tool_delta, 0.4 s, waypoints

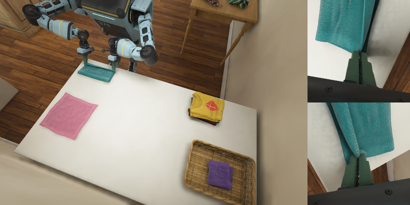R -503 936 839, -15 89 -43, -29 -46 -84, 4. L -271 936 778, -16 89 -43, 29 46 84, 3. Base. Camera 969, 4 88 46, 100 -5 0

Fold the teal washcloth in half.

R498498503499499500496 L498503503501499500497 B500500500
